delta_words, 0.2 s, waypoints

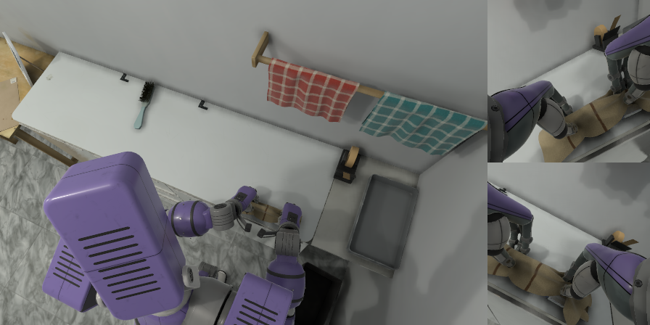R 50 1136 226, -14 98 10, 39 -4 92, 5, tips 14 30 126, 21 48 125, 3 51 126, -13 48 122. L -58 1138 274, 17 99 -3, -40 4 -92, 13, tips 15 -30 125, 21 -55 127, 4 -60 125, -13 -58 121. Base. Camera 1965, -8 93 36, 100 8 0

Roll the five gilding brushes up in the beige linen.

R right 1 tipaway 0 close 5t502518495i499493497m501496498r500499500 L up 2 tipaway 0 close 13t501492498i500509497m500500500r500499500 B500500500
